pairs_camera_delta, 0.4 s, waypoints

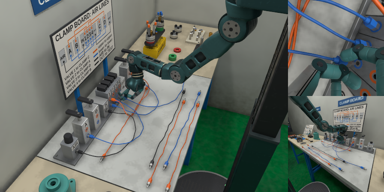R -101 23 1437, -49 73 47, -80 -60 9, 24, tips 0 29 106, 15 8 135, -13 7 135. Base. Camera 973, 0 -77 -64

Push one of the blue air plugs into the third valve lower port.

position x=-10 y=-5 z=+4 rotation rx=-1.4 ry=+0.1 rz=-4.3 grip=-15 thumb thumb_x=+0 thumb_y=+0 thumb_z=+0 index index_x=-11 index_y=-6 index_z=-9 middle middle_x=+8 middle_y=-4 middle_z=-5 | base forward=+0 left=+0 turn_left=+0.0
